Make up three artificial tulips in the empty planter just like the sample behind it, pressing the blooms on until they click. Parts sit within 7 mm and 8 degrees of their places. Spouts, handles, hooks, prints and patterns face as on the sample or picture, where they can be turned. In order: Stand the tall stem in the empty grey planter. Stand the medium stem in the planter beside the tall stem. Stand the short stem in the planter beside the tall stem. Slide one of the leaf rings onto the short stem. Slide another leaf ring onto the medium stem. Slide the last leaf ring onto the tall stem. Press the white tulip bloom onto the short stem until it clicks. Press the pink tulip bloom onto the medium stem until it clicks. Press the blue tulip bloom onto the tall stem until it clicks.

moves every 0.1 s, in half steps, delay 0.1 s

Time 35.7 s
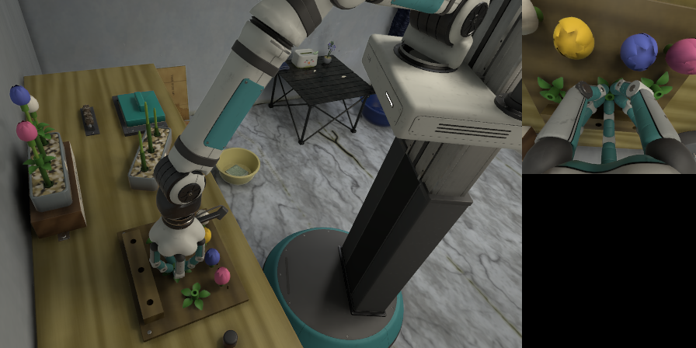C544 R475670354494600496466494406013t500487648i514496647m509513648r491512648l487496648e532528393

R502496502t500504498i497501498m497496497r503496497l505502497
R502486502t500507497i493502496m494492495r506492495l509503495
R501474504498502500500t500510495i489504493m491488492r509488492l513504491
R499454514498504500500t500510494i487504492m491487492r509487492l514504491
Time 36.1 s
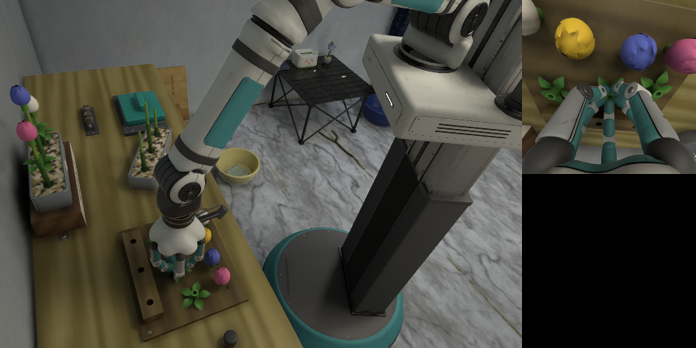C544 R475669354494600496466494406012t500488647i513496647m509512647r492511647l489496648e533527393

R497438530500506500500t500510494r508488492
R491428549500512500500l512505492
R489428569500516498500m492488492
R489432581500518498500
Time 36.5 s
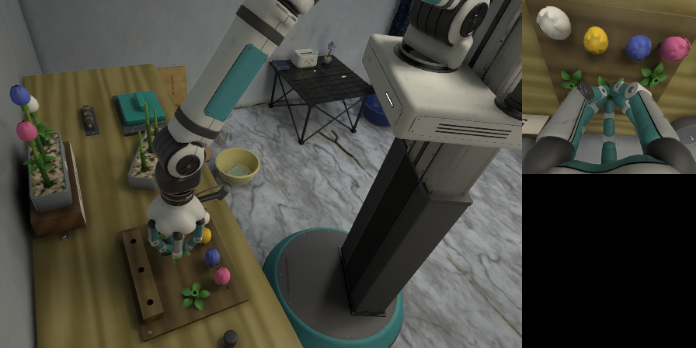C544 R473655362494600496459493409010t500488647i513496647m508512647r493511647l490496647e534513400

R488440587502518498500
R487446591502520500500
R487450593500522500500
R486454595500524498500
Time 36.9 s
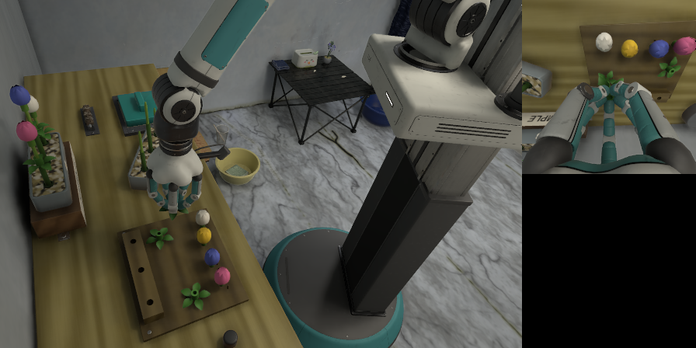C544 R470642381494600497446494416010t500488647i513496647m508512647r493511647l490496647e536501412

R486458597500524498500
R486460597502524498500
R486464599502524498500
R486468599500526500500
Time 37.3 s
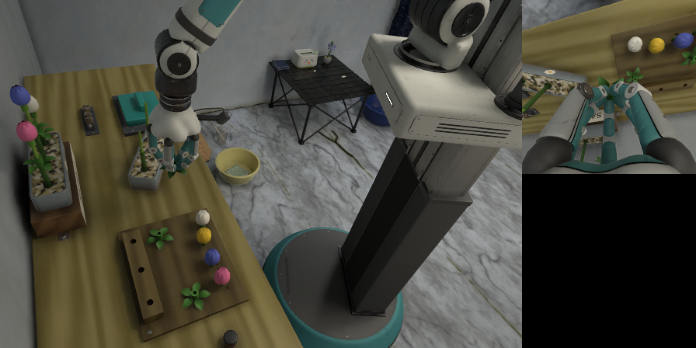C544 R468634399495600498433495426010t500488647i513496647m508512647r493511647l490496647e537496421

R483470601500526500500m493487492
R481472600502526498500
R478476600502524498500
R471482600500524500500
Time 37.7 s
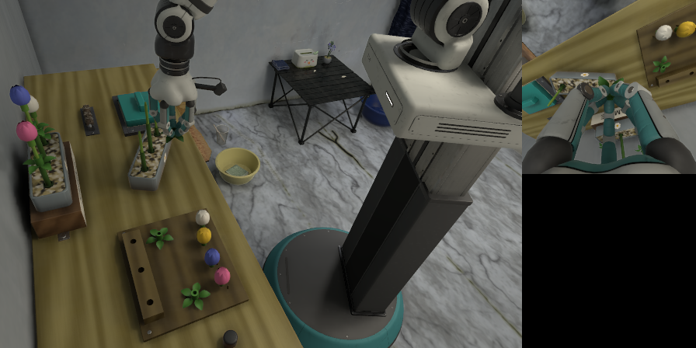C544 R463627424495600499419496442010t500488647i513496647m509512647r493510647l490496647e537492434

R465486599500524500500l511506493
R460492596500524498500
R453500591500522500500
R449514580502518500500
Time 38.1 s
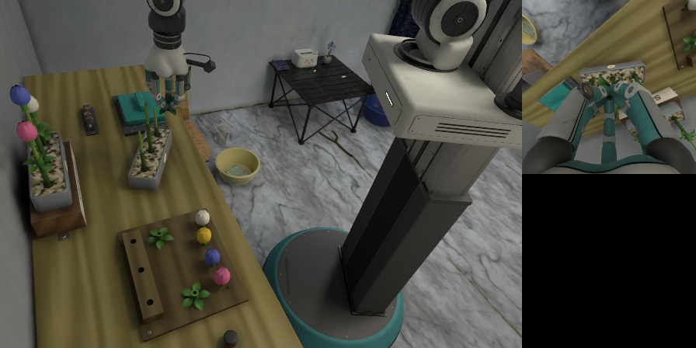C544 R454625445496600500410496458010t500488647i513496647m509512647r493511647l490496647e533497444

R449524566502514500500
R462532542500510500500
R478532522
R492522509
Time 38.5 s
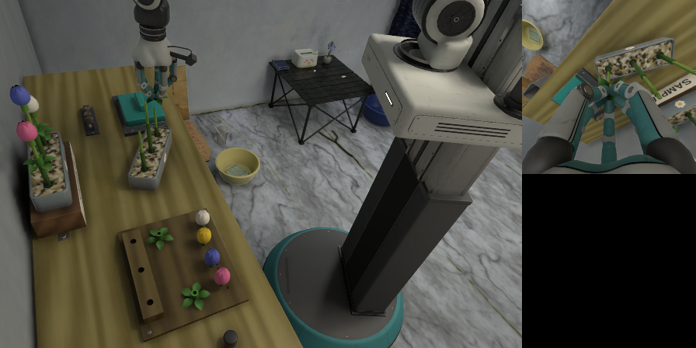C544 R445630457497600500406497466010t500488647i513496647m509512647r493511647l490496647e528505448

R500510502
R502502500
hold
hold
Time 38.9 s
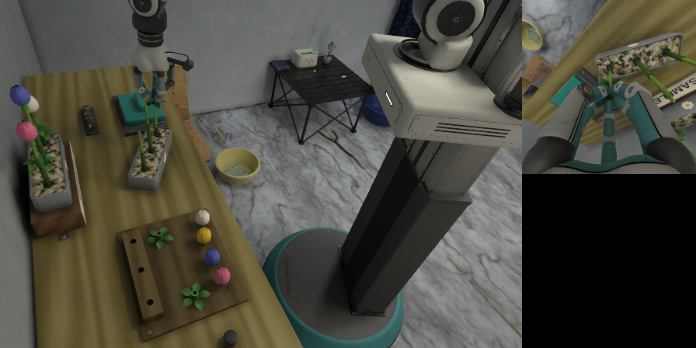C544 R444634458496600500406497466010t500488647i513496647m509512647r493511647l490496647e526508449

R502506498502498502500
R503512496503496505500
R502514498
R502512500
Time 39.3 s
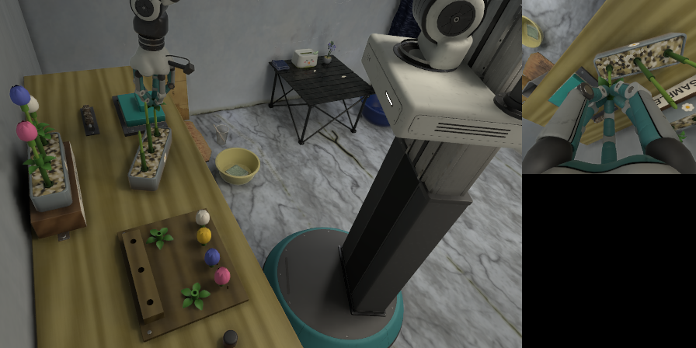C544 R444636457494600502407495465010t500488647i513496647m509512647r493511647l490496647e526509448

R502514502t501509495i487505492m493487492l511505494
R502514500
R502514500
R502514500
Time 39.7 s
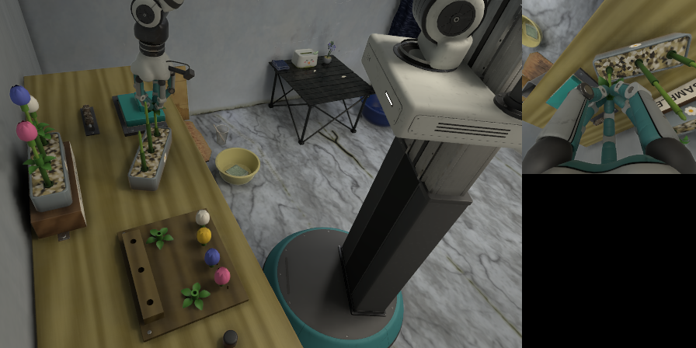C544 R443640457494600502407495465010t500488647i513496647m509512647r493511647l490496647e525511448

R504510503
hold
hold
hold
R502520500t500505497i493502496m496493496r504494496l506502496
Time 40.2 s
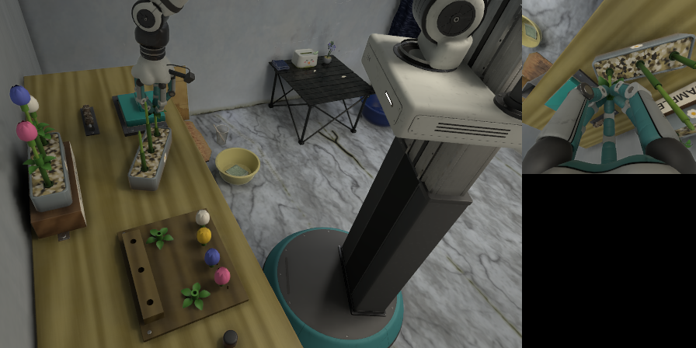C544 R444641457494600502407495465010t500488647i513496647m509512647r493511647l490496647e524512449

R502542500t500499500i499500500m500499500r500499500l501500500
R502548500i501500500m500501500r500501500l499500500
R500542502m501501500r500501500
R502530502t500500499i501500499r500501499l499500499
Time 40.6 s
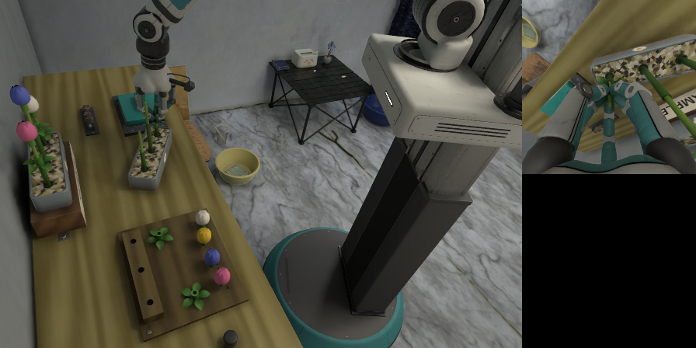C544 R444650457495600502407496465013t500486647i515496647m510513648r492512648l488495648e521519449

R502516500t500499499m501501499r499501499
R504506501t500495499i505499499m503504499r497504499l495498499
Rt500491500i507497500m505506499r495506500l491497500
Rt500490500i510496500m505508500r494508500l489497500
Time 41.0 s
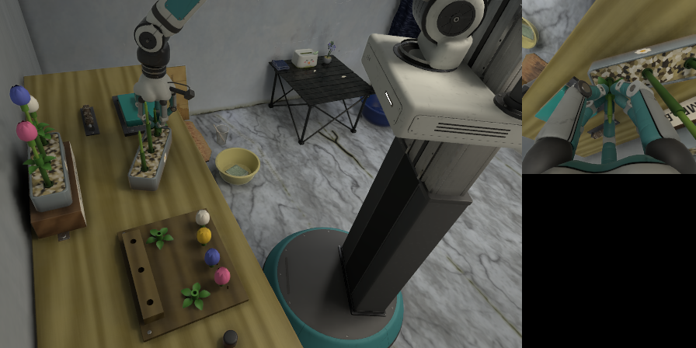C544 R444654457494600502407495465017t500485646i516496646m511514647r491513647l487495647e521520449

Rt500492500m504506500r495506500l491497500
Ri504499500m502503500
R502496500l497499500
R502482500
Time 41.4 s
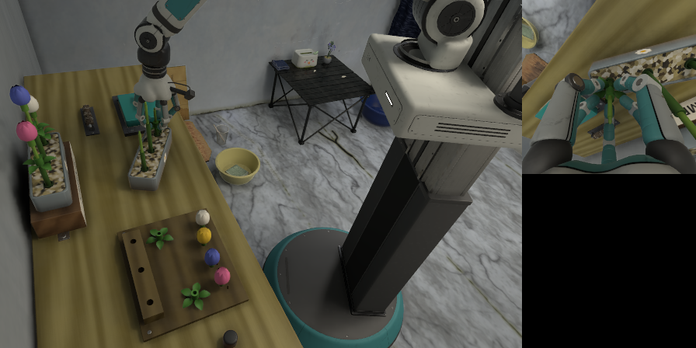C544 R444654457494600502407495465035t500474646i525492646m515521647r485520646l477492647e521520449

R502464500
R504434501
R511412498
R526402493
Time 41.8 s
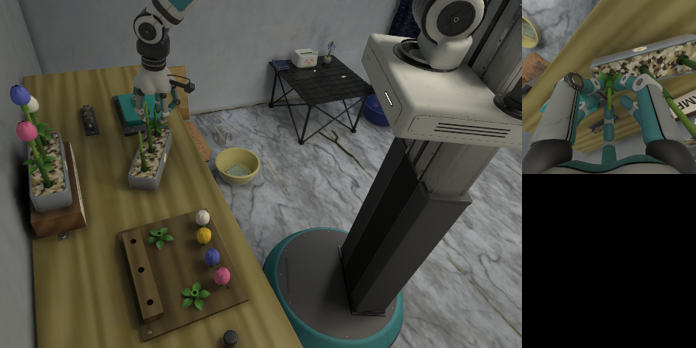C544 R444643457494600502407495465036t500474646i525492646m516521646r485521646l475492647e525511448

R546408484500498500500
R563420469500496500500
R573436457500494498500
R576454441500490498500
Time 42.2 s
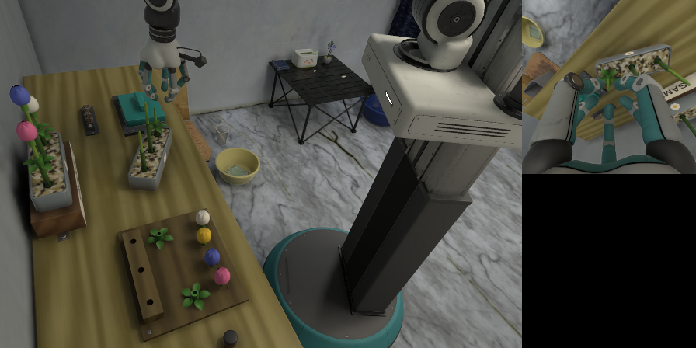C544 R455625452493600502407495463036t500474646i525492646m516521646r485521646l475492647e537493445

R574470428500486500500
R566486419498484500500
R555496411498482498500
R546506405500478498500
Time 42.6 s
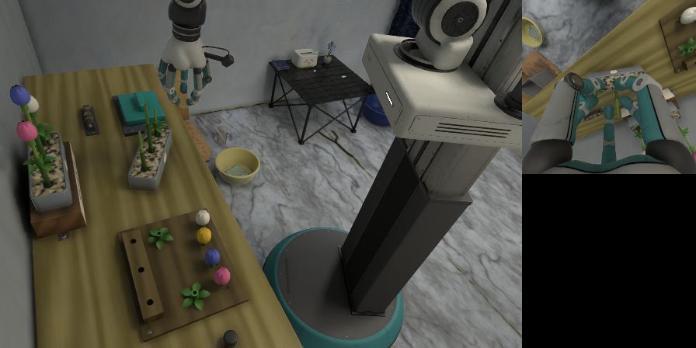C544 R468619438493600501411494455036t500474646i525492646m516521646r485521646l475492647e545485439

R539514401500478500500
R531520400498478500500
R524524401498478500500
R520528402498478500500
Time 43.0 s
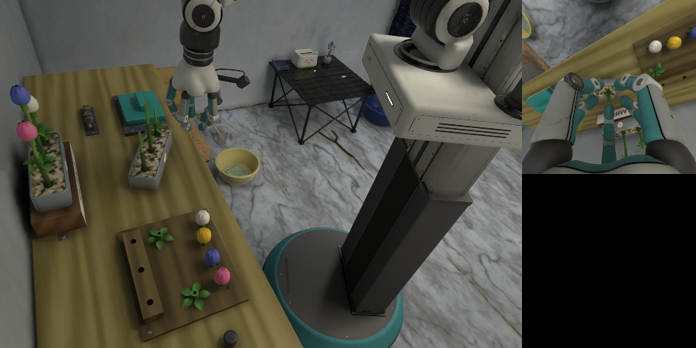C544 R476622416493600501420495441036t500474646i525492646m516521646r485521646l475492647e547484429

R518530402498478500500
R516534401498480500500
R516536403498480502500
R514538405498480502500
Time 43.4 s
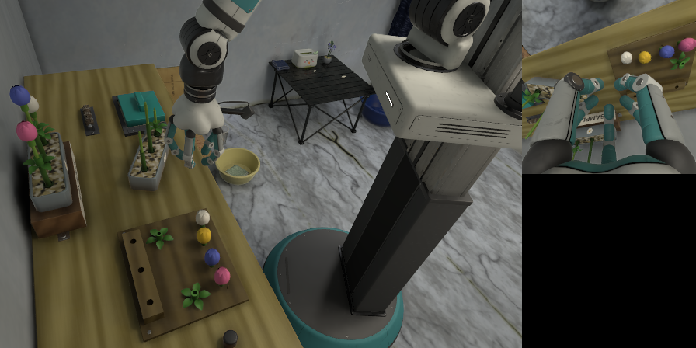C544 R480631391494600499432495427036t500474646i525492646m516521646r485521646l475492647e544490415

R514538405500480500500
R512540405500482500500
R514544405498484502500
R515546407498484502500
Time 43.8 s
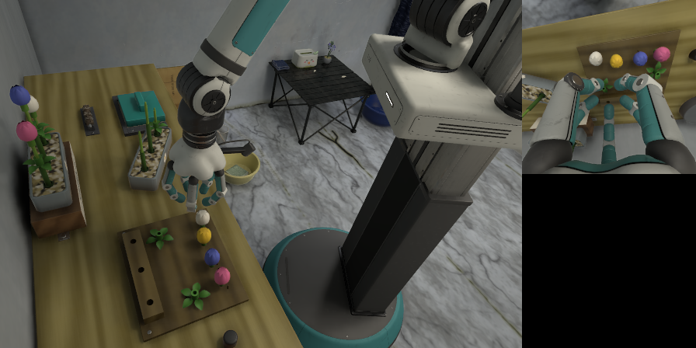C544 R483640369494600499443495418036t500474646i525492646m516521646r485521646l475492647e542500402

R515546409498484500500
R514548413498484500500
R515548419498486502500
R512540433498488502500
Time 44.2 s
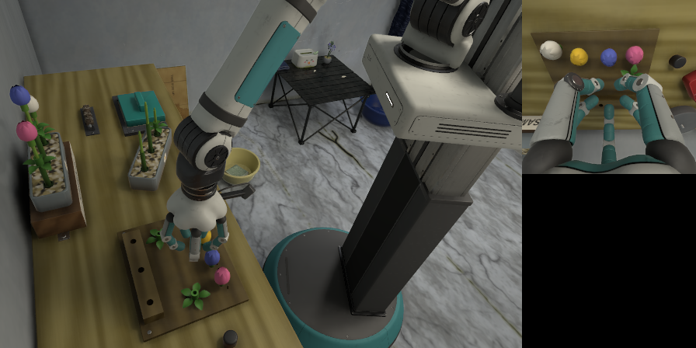C544 R485651349494600498453495412036t500474646i525492646m516521646r485521646l475492647e541512390

R511532451498492500500
R507522473500496500500
R504512489
hold
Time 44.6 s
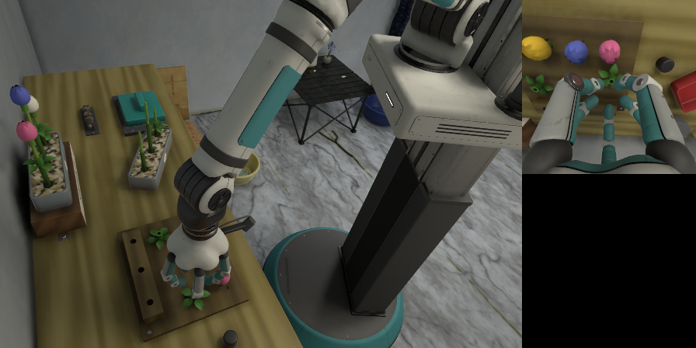C544 R487658339494600497458495409036t500474646i525492646m516521646r485521646l475492647e542519386

R504500501498498500500
hold
R502498502
hold
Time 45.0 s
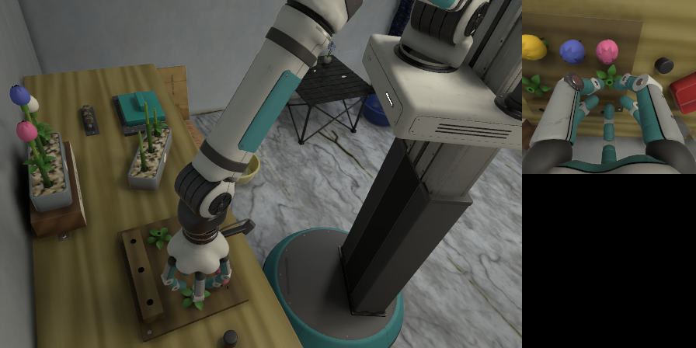C544 R487658339494600497459495409036t500474646i525492646m516521646r485521646l475492647e542519386

hold
R502496502
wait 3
R502510502t500503500i497500500m498497500r502497500l503501500
R502524502500502502500t500504500i496501500m497496500r503496500l505502500
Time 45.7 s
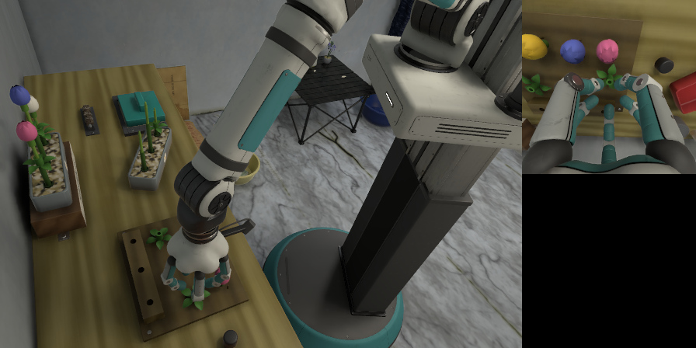C544 R487659339494600497459495409035t500474646i525492646m515521647r485521647l476492647e541520386

R500538502t500504500i496501500
R500546502t500504500i496501500m497496500r503496500l505502500
R502538502t500504500i496501500m497496500r503496500l505502500
R502522502t500504500i496501500m497496500r503496500l505502500
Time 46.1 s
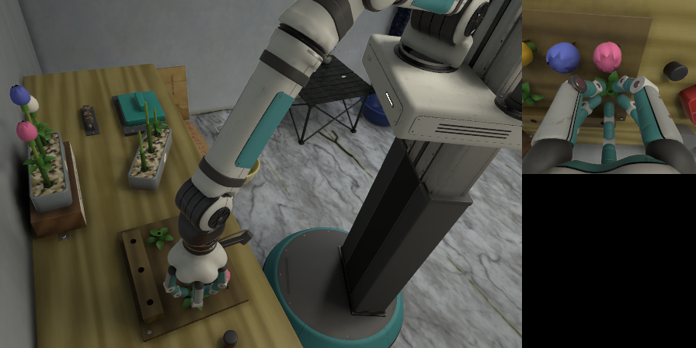C544 R487668339494600497458494409024t500480646i520493647m512516647r489516647l481494647e539527384

R504508503t500504500i495502500m497496500r503496500l506502500
R504502503t500504500i495502500m497496500r503496500l506502500
Rt500504500i495502500m497496500r503495500l506502499
Rt500504500i495502500m497495500r503495500l506502499
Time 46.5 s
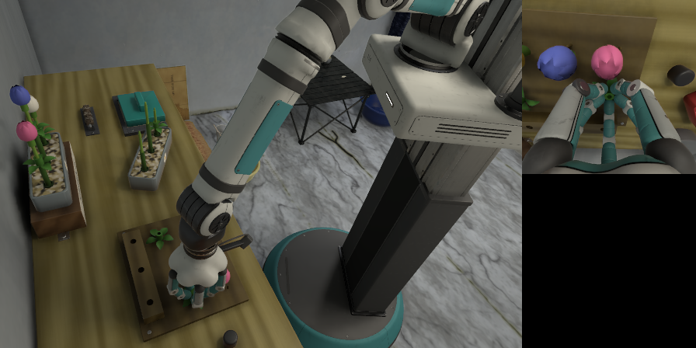C544 R487670339494600497458494409014t500485646i515495647m509512647r492512647l487496647e539528384

Rt500505500i497501499m499499499r503495499l501500499
Rt500502498i496501497m497496497r503496497l505502497
Rt500505496i491503494m494492494r505493494l509503494
Rt500508495i487504493m492488492r508489492l514505492
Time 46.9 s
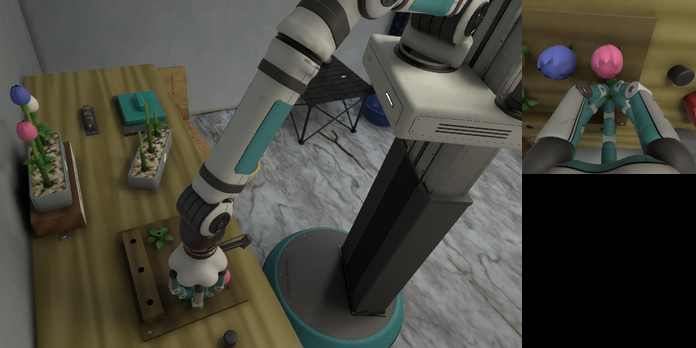C544 R487670339494600497458494409011t500486646i514495646m508511647r493510647l488496647e539528384

Ri488504493
Rm493490493r507490493
Ri488504493l512505493
hold
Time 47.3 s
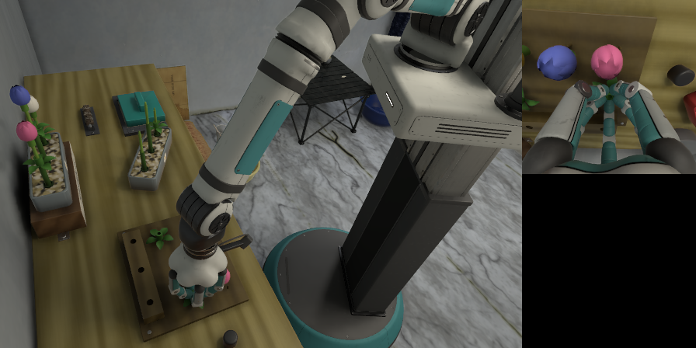C544 R487670339494600497458494409010t500486646i513496646m508511646r493510646l489496647e539528384

R502494500
R502486502
R499474506
R492456523
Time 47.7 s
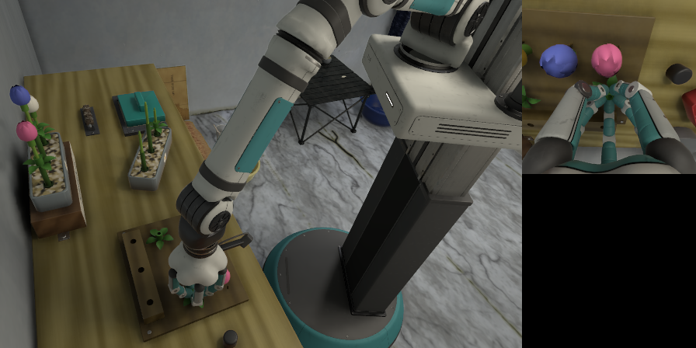C544 R487667339493600497458494409010t500486646i513496646m508511646r493510646l489496647e540525384

R482442541
R468436561500498500500
R461436576502498498500
R458440584502498498500
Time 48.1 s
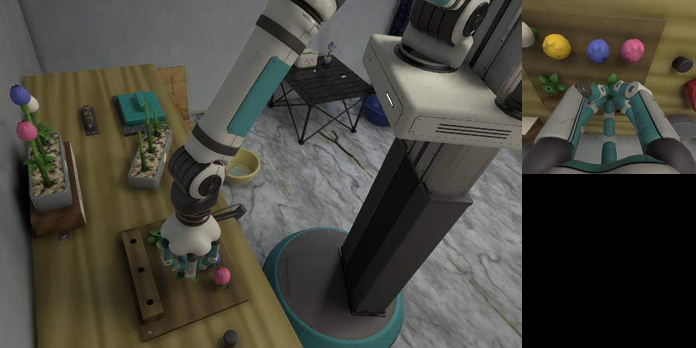C544 R481656349493600496459494409010t500486646i513496646m508511646r493510646l489496647e539517390

R456446585
R455450587502498498500
R455452587502496498500
R457454590500496500500
